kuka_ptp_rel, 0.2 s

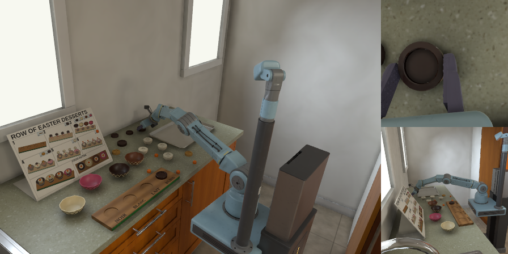R joints 5 70 -27 41 50 44 118, 884 -153 27, 69 7 -72, 11 -99 1, 55. Torso joints 510. Base. Camera -422 1034 884, 56 -71 -43, -76 -64 7

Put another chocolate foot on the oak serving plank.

PTP_REL {A1 -0.97, A2 -3.38, A3 0.25, A4 3.81, A5 -0.30, A6 0.10, A7 -1.01}
GRIP(52.8)
